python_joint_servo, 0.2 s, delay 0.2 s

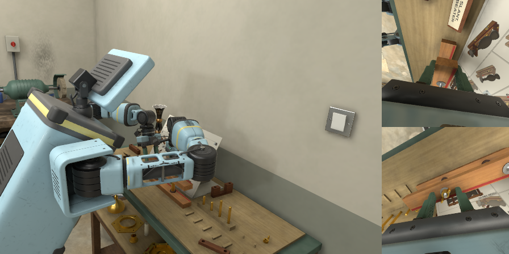R joints 123 23 -85 99 93 -95 86, 493 -65 918, -1 1 -100, 17 98 1, 46. L joints 120 43 -87 108 98 -75 -27, 494 127 891, -1 -32 -95, 100 -1 0, 44. Torso joints 351. Base. Camera -177 -1003 1487, 59 75 -30, 79 -60 7
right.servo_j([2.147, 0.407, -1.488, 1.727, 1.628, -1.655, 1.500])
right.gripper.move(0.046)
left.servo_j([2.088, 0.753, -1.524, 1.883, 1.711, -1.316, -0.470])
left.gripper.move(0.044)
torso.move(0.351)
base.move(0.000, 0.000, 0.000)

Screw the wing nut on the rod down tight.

right.servo_j([2.130, 0.401, -1.466, 1.725, 1.613, -1.677, 0.579])
left.gripper.move(0.034)
